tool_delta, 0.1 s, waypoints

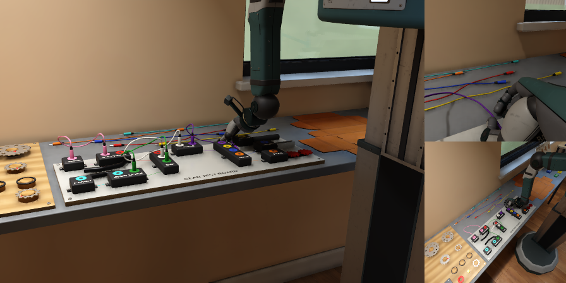R 31 416 1282, -64 76 11, 23 5 97, 4, tips 19 34 106, 18 62 108, 7 43 74. Base. Camera 426, 1 31 95, 100 -2 0

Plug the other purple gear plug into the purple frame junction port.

R497499500499500499496t498501500i500493500m500500500 B500500500
